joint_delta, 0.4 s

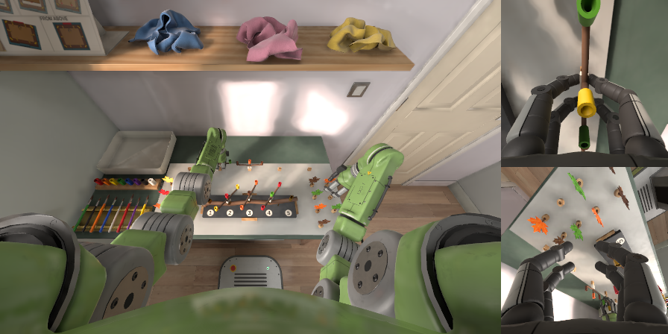R joints 33 -21 64 72 132 149 -52, 429 -356 1024, 13 17 -98, -81 59 0, 34, tips 19 -25 146, 18 25 147, -18 25 146, -18 -25 146. L joints -5 33 19 29 149 91 -21, 639 167 875, 7 6 -100, 100 0 7, 6, tips 19 10 146, 18 -12 146, -18 -5 145, -18 4 145. Torso joints 846. Base. Head 0 57. Camera 104 -1 1679, 54 0 -84, 0 -100 0

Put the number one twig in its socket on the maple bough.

R500499501501500500500501t500500500i500500500m500500500r500500500 L503355647596439644496494t500472483i500539475m500535475r500465474 B500500500 E500500
